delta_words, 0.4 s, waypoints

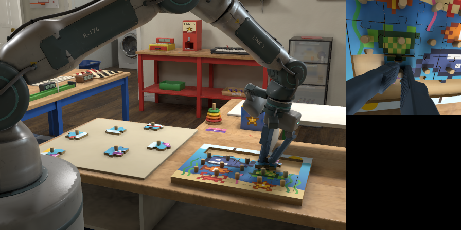R 252 418 1047, -13 99 10, -80 -17 58, 9. Base. Camera 461, 0 27 96, 100 0 0

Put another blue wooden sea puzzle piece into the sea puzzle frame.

R right 1 down 5 close 9 B500500500
